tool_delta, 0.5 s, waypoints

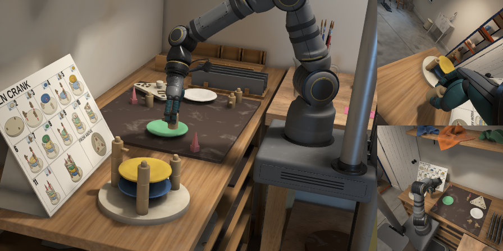R -3 585 1449, 0 100 1, -23 1 -97, 21, tips 12 23 104, 18 56 105, 3 56 105. Base. Camera 1589, 2 39 92, 100 -6 0

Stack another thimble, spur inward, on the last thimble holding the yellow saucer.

R540627486500499460486t501514496i499489497m500495499 B500500500
